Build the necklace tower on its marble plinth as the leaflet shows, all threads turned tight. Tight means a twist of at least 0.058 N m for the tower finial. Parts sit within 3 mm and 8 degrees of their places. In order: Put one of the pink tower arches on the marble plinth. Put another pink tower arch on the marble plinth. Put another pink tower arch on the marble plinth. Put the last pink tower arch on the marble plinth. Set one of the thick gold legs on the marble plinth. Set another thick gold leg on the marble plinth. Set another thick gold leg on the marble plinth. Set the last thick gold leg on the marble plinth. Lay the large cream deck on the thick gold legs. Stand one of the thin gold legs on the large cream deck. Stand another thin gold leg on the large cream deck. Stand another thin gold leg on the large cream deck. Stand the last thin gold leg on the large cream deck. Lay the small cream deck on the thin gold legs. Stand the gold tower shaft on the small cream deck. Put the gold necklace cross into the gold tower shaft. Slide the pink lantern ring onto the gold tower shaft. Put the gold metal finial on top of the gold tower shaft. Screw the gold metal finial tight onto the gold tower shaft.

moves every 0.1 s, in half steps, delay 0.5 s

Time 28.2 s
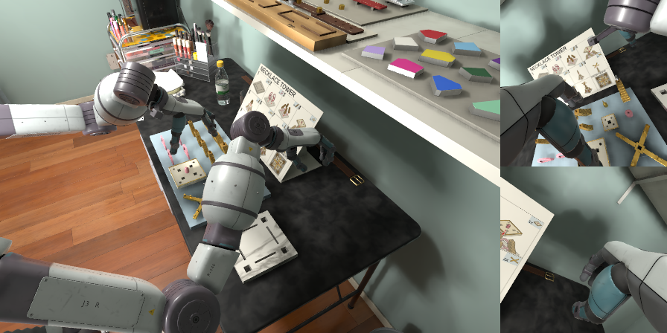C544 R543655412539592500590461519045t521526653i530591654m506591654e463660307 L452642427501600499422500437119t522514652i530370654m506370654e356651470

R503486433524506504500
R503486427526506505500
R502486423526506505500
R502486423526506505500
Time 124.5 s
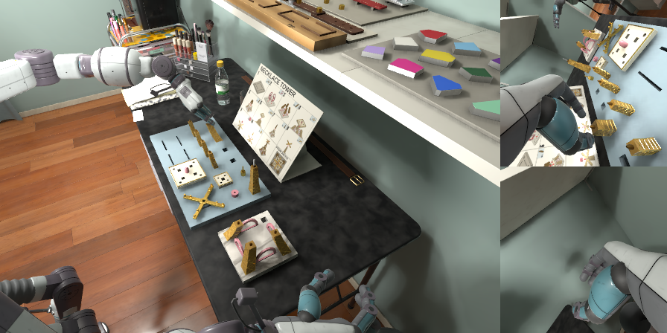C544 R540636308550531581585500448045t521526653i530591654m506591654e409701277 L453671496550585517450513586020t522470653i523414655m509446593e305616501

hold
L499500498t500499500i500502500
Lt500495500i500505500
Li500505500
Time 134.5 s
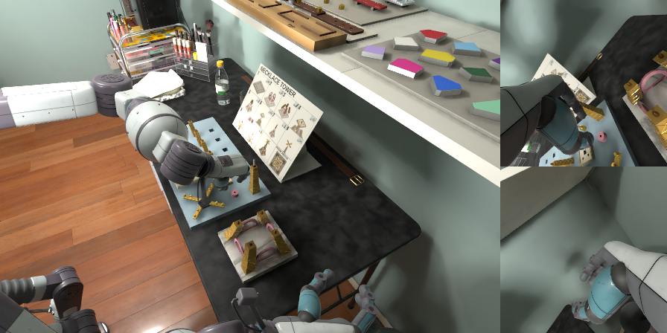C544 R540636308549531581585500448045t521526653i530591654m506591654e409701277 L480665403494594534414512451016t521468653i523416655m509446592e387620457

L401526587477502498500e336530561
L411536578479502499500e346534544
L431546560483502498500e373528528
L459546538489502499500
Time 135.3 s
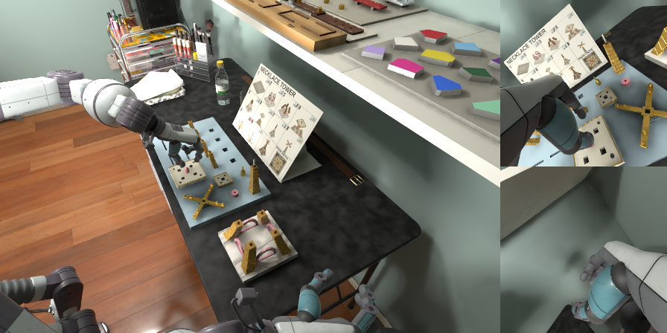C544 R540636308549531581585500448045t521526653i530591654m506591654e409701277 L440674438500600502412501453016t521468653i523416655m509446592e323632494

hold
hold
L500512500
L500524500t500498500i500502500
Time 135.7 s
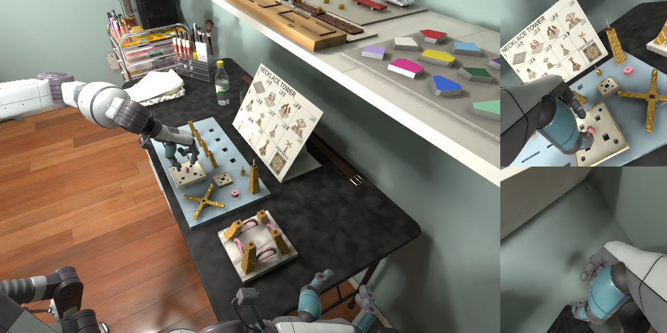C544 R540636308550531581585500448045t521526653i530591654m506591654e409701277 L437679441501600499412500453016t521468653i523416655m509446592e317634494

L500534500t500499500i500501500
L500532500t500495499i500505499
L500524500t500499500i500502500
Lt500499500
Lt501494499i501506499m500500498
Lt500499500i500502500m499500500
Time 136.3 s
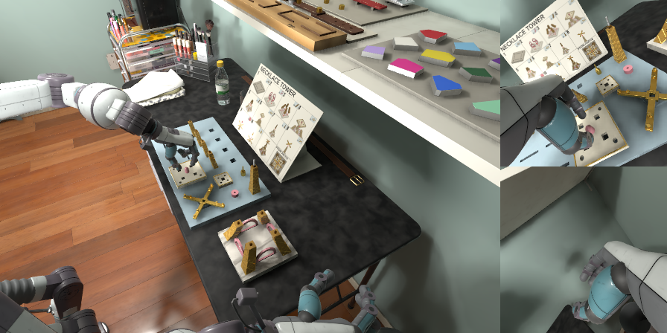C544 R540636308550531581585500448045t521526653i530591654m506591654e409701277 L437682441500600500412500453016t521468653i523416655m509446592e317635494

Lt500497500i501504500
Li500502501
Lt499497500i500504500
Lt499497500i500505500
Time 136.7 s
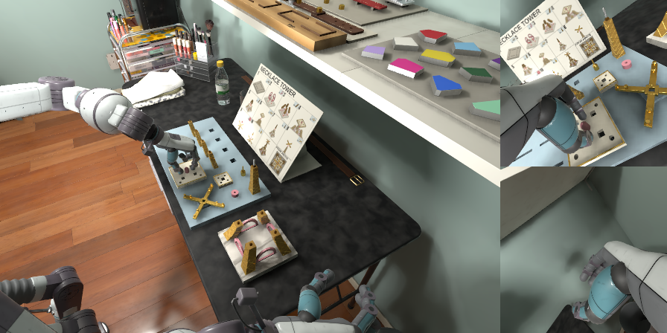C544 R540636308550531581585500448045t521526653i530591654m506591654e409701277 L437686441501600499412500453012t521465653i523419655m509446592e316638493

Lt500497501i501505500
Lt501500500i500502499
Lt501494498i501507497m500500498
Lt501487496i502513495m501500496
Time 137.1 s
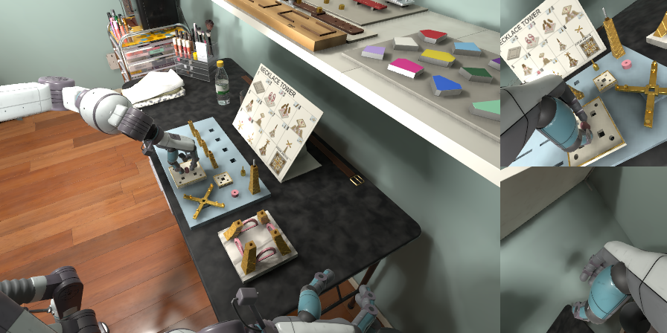C544 R540636308550531581585500448045t521526653i530591654m506591654e409701277 L437686441501600499412500453006t522461653i524424655m508446592e316638493

Lt501485495i502515495
Lt501485495m500500496
Lm500500496
Lm500500496
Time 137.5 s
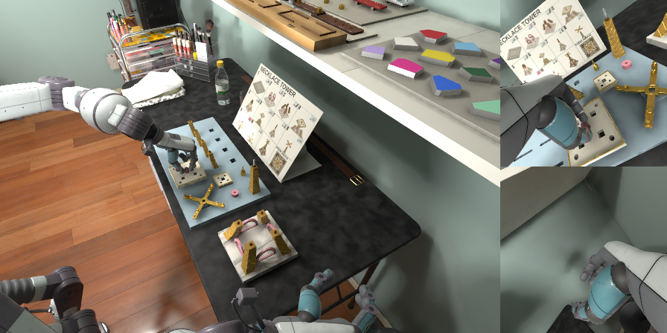C544 R540636308550531581585500448045t521526653i530591654m506591654e409701277 L437686441501600500412500453003t521460654i524427655m508446592e316638493

Lm500500496
hold
Lt502486496m500500496
L499492498
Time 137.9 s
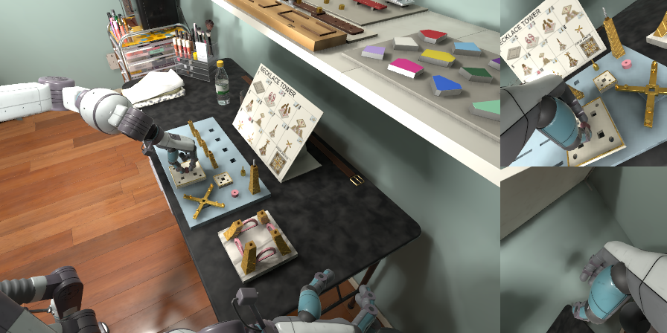C544 R540636308550531581585500448045t521526653i530591654m506591654e409701277 L437686441501600499412500453001t521458652i524428654m509446587e316638493

L501474498
L511456487m500499498e524478504
L532440464e555476497
L554438440e589484484
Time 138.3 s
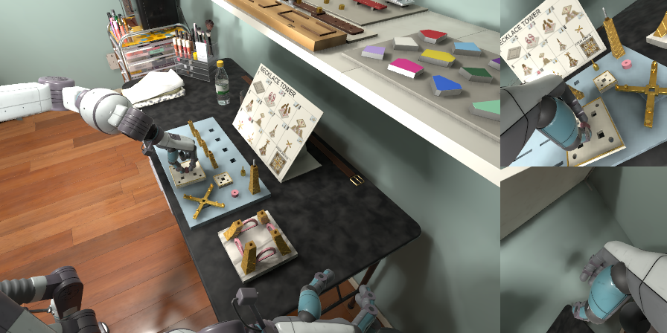C544 R540636308550531581585500448045t521526653i530591654m506591654e409701277 L437686441501600499412500453001t521458652i524428654m509446583e316638493

L572446421e613492472
L578460413e622496461
L580466406502502499500e624498452
L582470405e620496445
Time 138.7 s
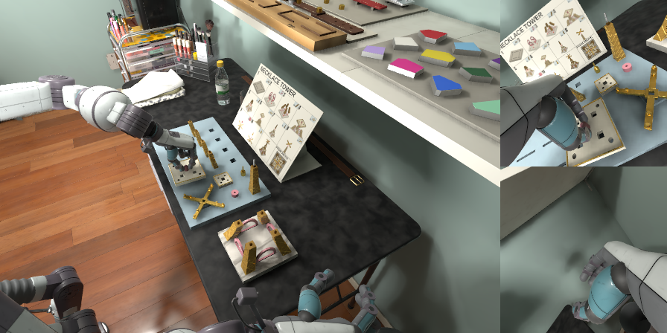C544 R540636309550531581585500448045t521526653i530591654m506591654e409701277 L438682440501600499412500453001t521458652i524428654m509445580e318636493

L582472405e616494438
L583472407e610490433
L583474407e605488430
L581474408e600484427
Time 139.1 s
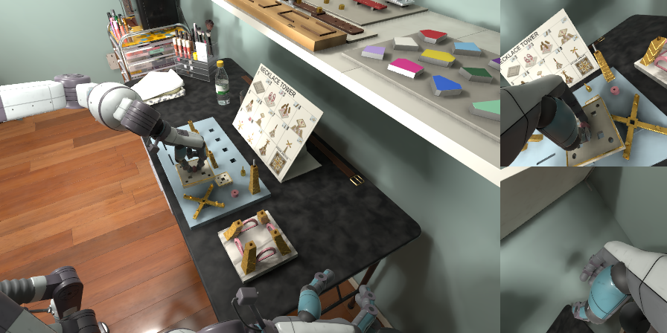C544 R540636308550531581585500448045t521526653i530591654m506591654e409701277 L450671425501600499412500453002t521458652i524428654m509445579e338634488

L580474406e597482422
L582472405e592480417
L582478405e586482411
L581484410e576476413
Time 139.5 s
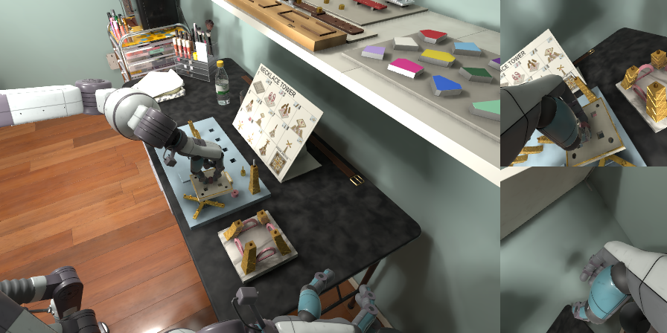C544 R540636308550531581585500448045t521526653i530591654m506591654e409701277 L469665404500600500411500454002t521458652i524428654m509445579e367632472

L576498413e569450425
L560512432e556430448
L539524459t503485496m500499500e533438475
L518526483e511466495
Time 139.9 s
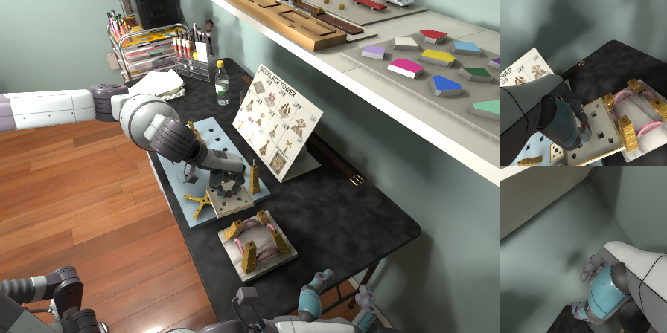C544 R540636308550531581585500448045t521526653i530591654m506591654e409701277 L485660385500600500411500454002t521458652i524428654m509445579e386628455

L506516498e501486504
Le499494504
L499498502499500498500
hold
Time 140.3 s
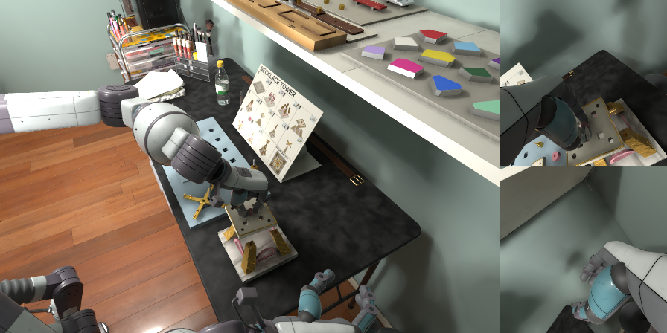C544 R540636308550531581585500448045t521526653i530591654m506591654e409701277 L499661369500600500411500454002t521458652i524428654m509445579e398617443

hold
L500504500499494498500
L502508499499490498500
L502512499499488498500
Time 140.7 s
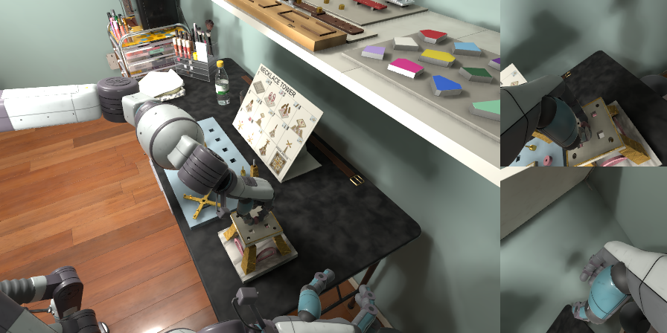C544 R540636309550531581585500448045t521526653i530591654m506591654e409701277 L500663368501600500411501454002t521458653i524428655m509444579e398614443

L502510499
L500510500
L500508500
L500508500
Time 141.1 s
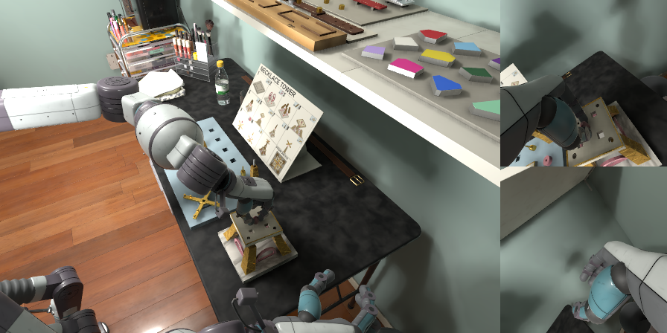C544 R540636308550531581585500448045t521526653i530591654m506591654e409701277 L500664368502600500412502452002t521458653i524428655m509444579e399616442

L500508500
L500508500
L500508500
L500506500
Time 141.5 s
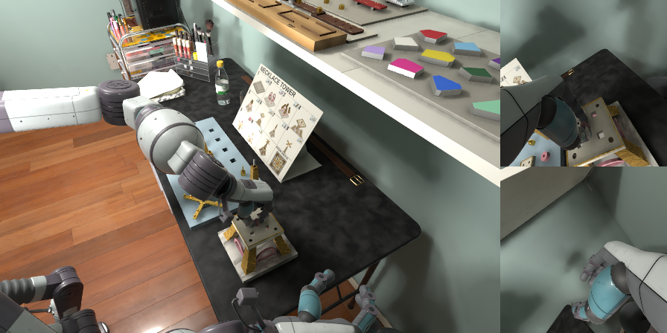C544 R540636308550531581585500448045t521526653i530591654m506591654e409701277 L501666368503600500414502448002t521458653i524428655m509444579e399617441

hold
hold
L500502500t502491497i501509497
Lt500499500i500502500
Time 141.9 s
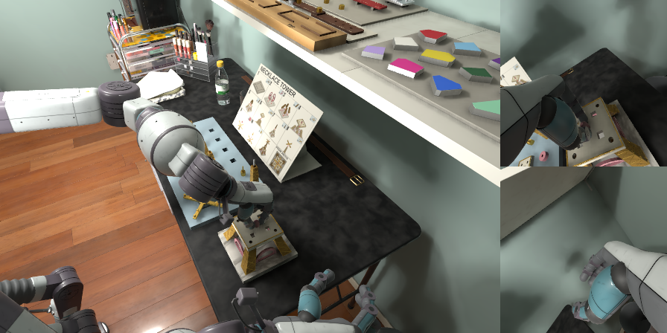C544 R540636308550531581585500448045t521526653i530591654m506591654e409701277 L501668368503600500414502448002t521458653i524428655m509444579e399618441

Lt500501500i500499500
hold
Lt500501500i500499500
Li500499500
Lt500504500i499496500
Lt501506500i499493500m500499504
Lt501507500m500502508
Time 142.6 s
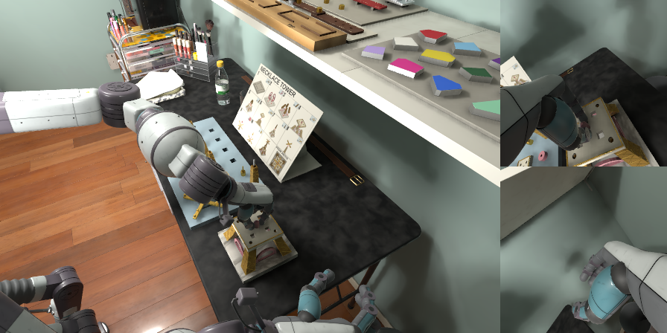C544 R540636308550531581585500448045t521526653i530591654m506591654e409701277 L501669368503600500414502448005t521460653i524426655m509444579e399618441

Lt501506500m500504507
L500494500t500497500i500504500m500502510
L500476500
L497456505502502499500t500502501i500496500m500498504e501472510
L489442520504510499500i499493500m500499501e493462527
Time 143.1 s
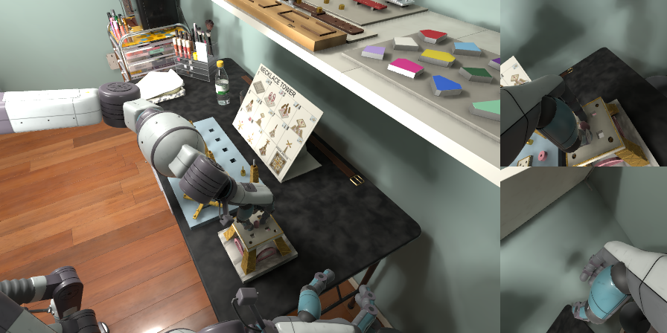C544 R540636308550531581585500448045t521526653i530591654m506591654e409701277 L501669368503600500414502448011t521464653i523421655m509444581e399618441

L478446541506522500500t500504500e473462555
L462462574511536501500e449464586
L448482599515548500500e424472610
L442498615518556499500e399482625
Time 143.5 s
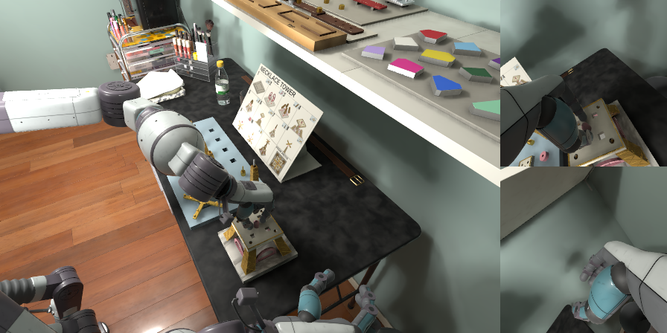C544 R540636308550531581585500448045t521526653i530591654m506591654e409701277 L501666368503600500414502448008t522463653i523423655m509446592e399618441

L439508618518560497500e386488622
L437512621517560495500e374490617
L435512621517560493500e364490609
L435514621514560492500e359488598
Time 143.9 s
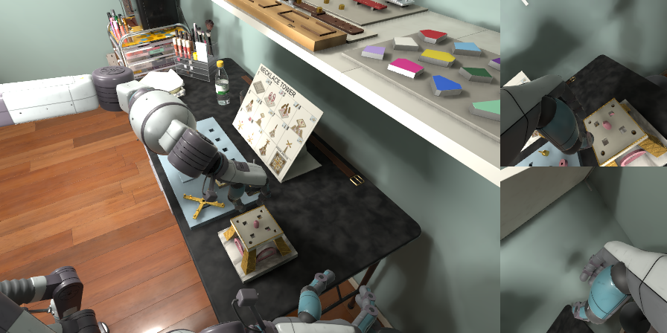C544 R540636308549531581585500448045t521526653i530591654m506591654e409701277 L494656381504600507405506469017t521468653i523416655m509446593e390609457

L435514621514560490500e354484587
L434514624511560489500e352480575
L438514616511558487500e363474560
L448514599507548488500e391460542
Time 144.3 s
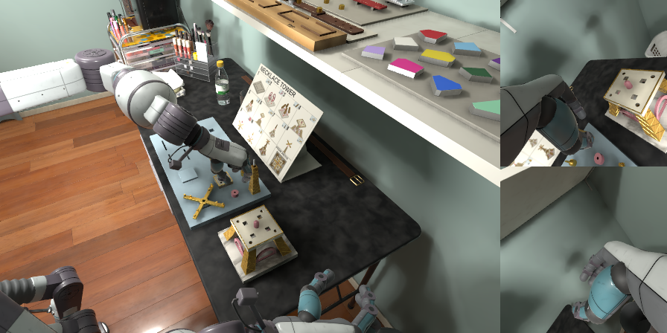C544 R540636308549531581585500448045t521526653i530591654m506591654e409701277 L482658405513598518401511511017t521468653i523416655m509446593e366606480

L458514582506540490500e415454529
L463514576504536493500
L464522574504534491500
L467528569502532491500e437542511
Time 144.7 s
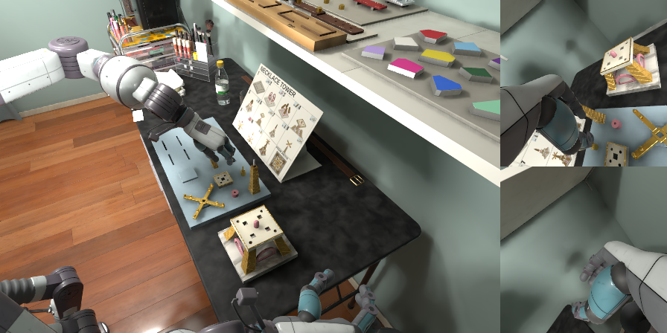C544 R540636308549531581585500448045t521526653i530591654m506591654e409701277 L472660426527594519413515547017t521468653i523416655m509446593e345604493

L471538560502528491500e445580504
L480542541501520496500e460584498
L489540522501512498500e482554496
L498520509e495522497
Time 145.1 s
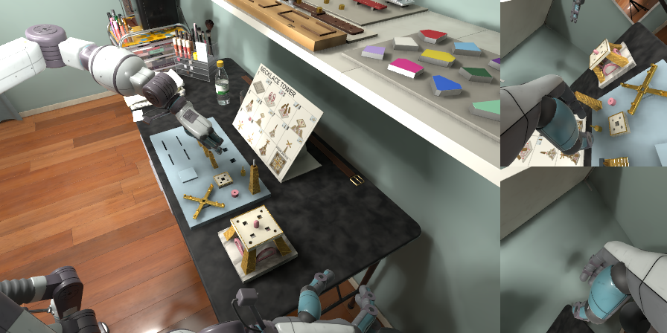C544 R540636308549531581585500448045t521526653i530591654m506591654e409701277 L463663444540591514433519572017t521468653i523416655m509446593e322596501

hold
hold
hold
L500512500
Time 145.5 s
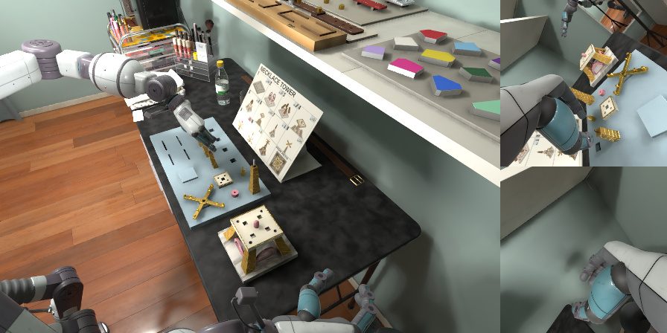C544 R540636309549531581585500448045t521526653i530591654m506591654e409701277 L458670453545589508444521581017t521468653i523416655m509446593e314608501

L499524498500502500500
L499540498499504502500
L500546500t500498500i500503500
L500542500500502500500
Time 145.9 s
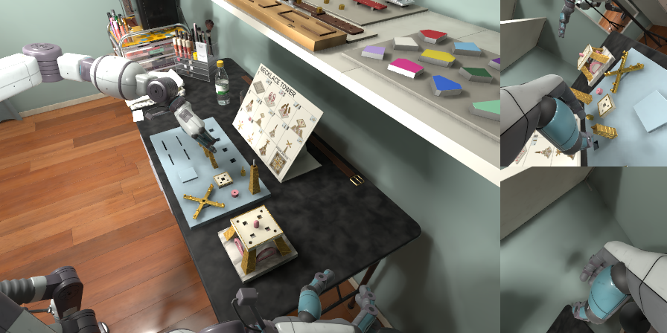C544 R540636308550531581585500448045t521526653i530591654m506591654e409701277 L458671453546589508445520581017t521468653i523416655m509446593e314611501

L499532498t500492499i501509498m500500498e503512497
L499516498t500498500i500502500m499500500
Lt500496499i501505499
L500502500t500502501i500497501
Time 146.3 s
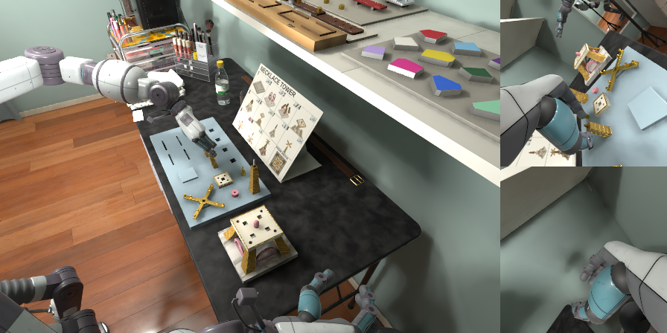C544 R540636308550531581585500448045t521526653i530591654m506591654e409701277 L458678453545589507447520582016t522468653i523416655m509446593e315615500

Lt500501500i500500501m500500501
Lt500498501i500503501
Lt500496500i500506500
Lt500496500i501507499
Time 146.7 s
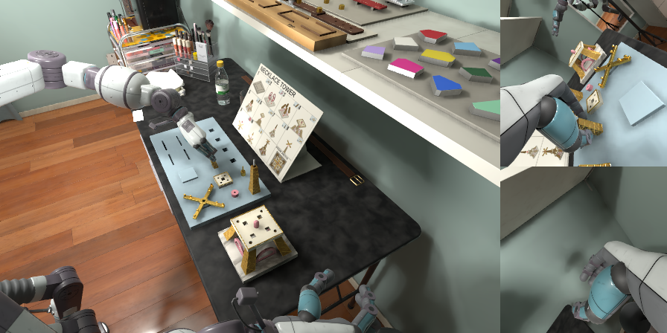C544 R540636308550531581585500448045t521526653i530591654m506591654e409701277 L458682453545589507447520582009t522463653i523421655m508446592e315617500

Lt500495500i501507500
Lt500499500i501503500
Lt500494498i501506498m500500499
Lt501487496i502513495m500501496
Lt502481494i503517493
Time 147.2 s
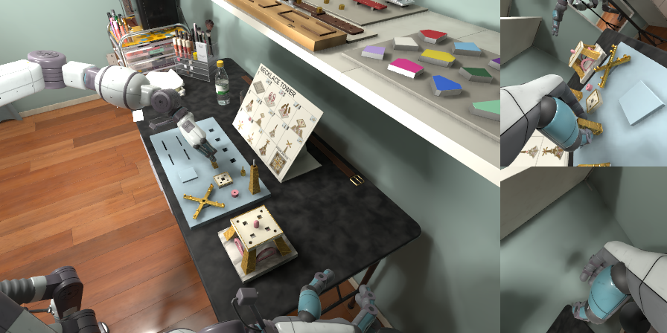C544 R540636308550531581585500448045t521526653i530591654m506591654e409701277 L458682453545589507447520582006t522462653i524424655m508446593e315617499

Lm500500496
Lt502481494i503518493m501500496
Lm501500496
Lm500500496
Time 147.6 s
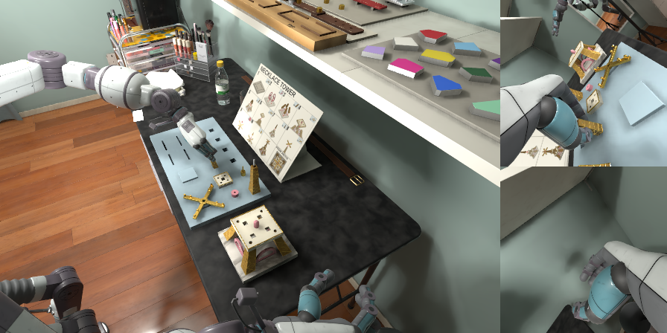C544 R540636308550531581585500448045t521526653i530591654m506591654e409701277 L458682453545589507447520582002t522460653i525428655m508446592e315617499

hold
L500496500m500500496
L500488500
L500476500m500500497
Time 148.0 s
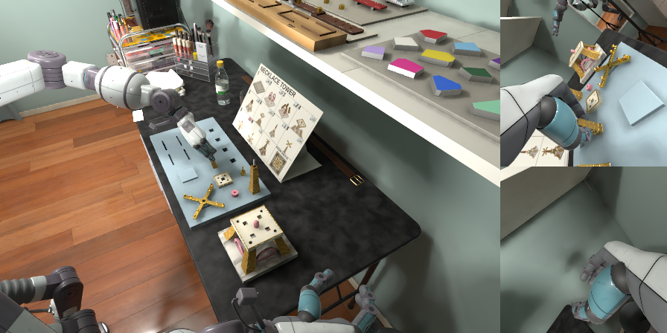C544 R540636308550531581585500448045t521526653i530591654m506591654e409701277 L458682453545589507447520582000t522458653i525429655m508446587e315617499

L500468500t503482494m500499498
L507456488500494500500
L516442469500482500500m500498498e521440507
L526440451501474502500e532442504
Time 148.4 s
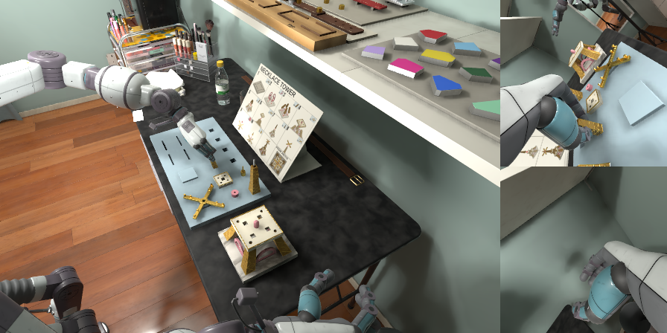C544 R540636308550531581585500448045t521526653i530591654m506591654e409701277 L458682453545589507447520582000t522458653i525429655m509446582e315617500

L530454444501470502500e536482496
L529472440500470500500e534534489
L530478442500470500500e540572479
L538474434500462500500e558592468
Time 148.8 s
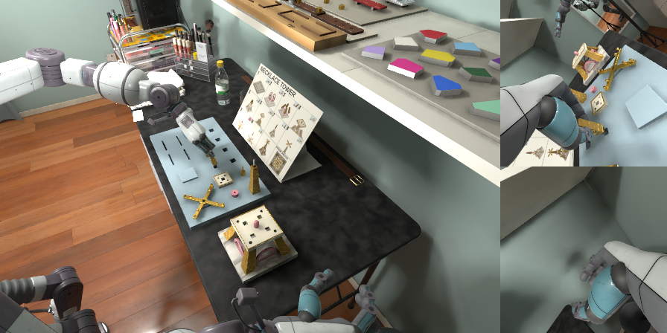C544 R540636308550531581585500448045t521526653i530591654m506591654e409701277 L459676453545589508446520582001t522458653i525429655m509445580e315614500

L548474417502452499500e586588456
L556472400501446498500e617572441
L561468390501440498500e645552423
L562468386502438499500e661538407
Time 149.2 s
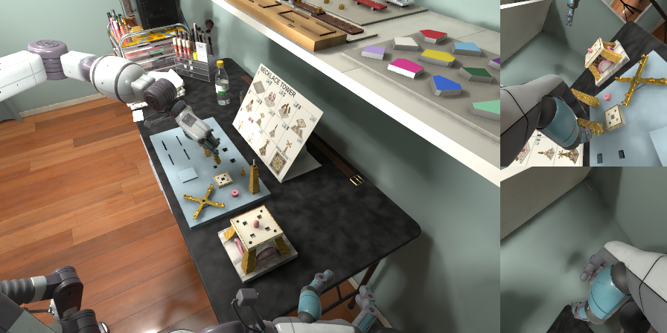C544 R540636308550531581585500448045t521526653i530591654m506591654e409701277 L465666441542589517430520568001t522458653i525429655m509444578e324614498

L563470388504438499500e668520392
L561470390504438499500e669470390
L561472390502440499500e669410388
L562468392502440499500e662376378
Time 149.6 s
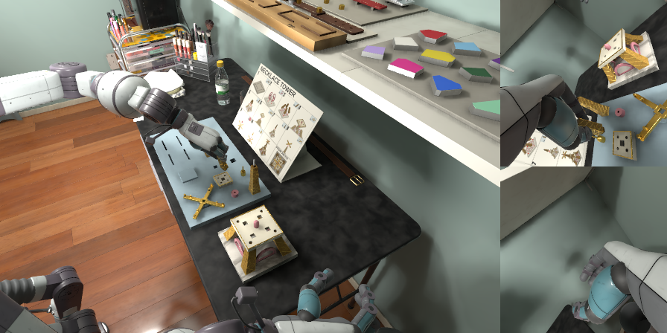C544 R540636308550531581585500448045t521526653i530591654m506591654e409701277 L474661425534589529412520542001t522458653i525429655m509444578e345628487

L561472395502440501500e646384359
L559478397502442501500e625424342
L555492404502446501500e598468341
L548508417502454501500e576482351
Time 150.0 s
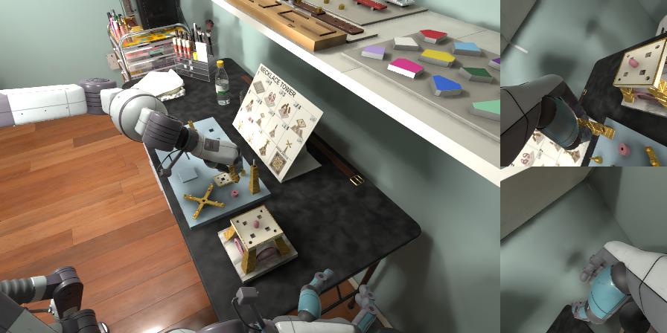C544 R540636309550531581585500448045t521526653i530591654m506591654e409701277 L485655403519590540402520501001t522458653i525429655m509444578e378623466

L532522444502468501500t504482495i502517494e547480396
L517528471502482499500e524488442
L504524493
hold
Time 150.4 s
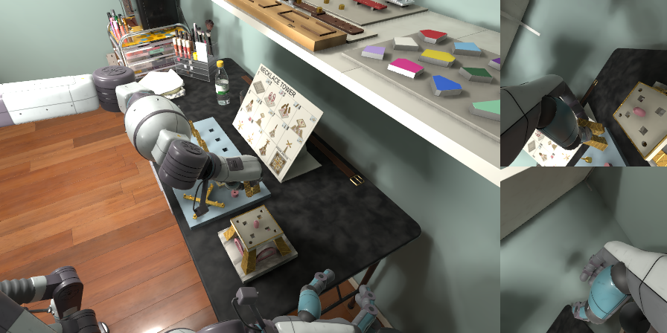C544 R540636308550531581585500448045t521526653i530591654m506591654e409701277 L495650385504590544408520467001t522458653i525429655m509444578e398608445

hold
hold
hold
hold
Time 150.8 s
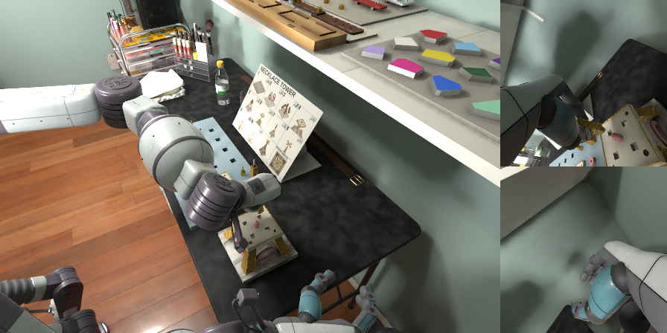C544 R540636308550531581585500448045t521526653i530591654m506591654e409701277 L502654372492589545419520445001t523458653i524428655m509444578e409606422

hold
L500504500498502501500
L501510502
L499512502497504503500
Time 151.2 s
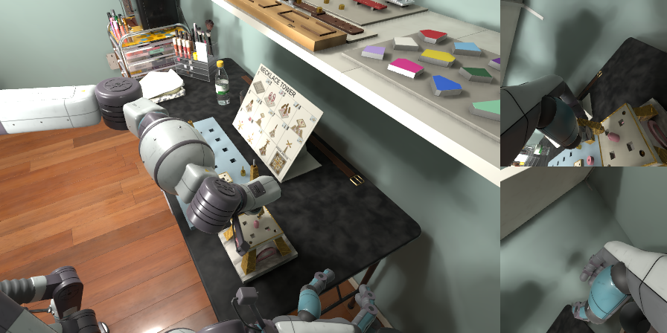C544 R540636308550531581585500448045t521526653i530591654m506591654e409701277 L502655372493589545419520446001t523458653i524428655m509444578e409606422

L499512502
L499510502
L501510502
L501510502
L500510500
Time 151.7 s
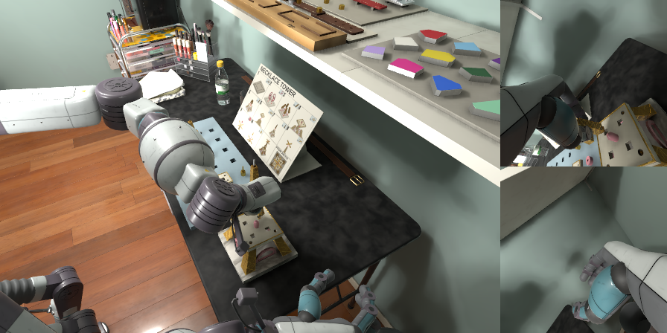C544 R540636308550531581585500448045t521526653i530591654m506591654e409701277 L502656372493590544418520446001t523458653i524428655m509444578e409607423

L500510500
L500508500
L500508500
L500506500
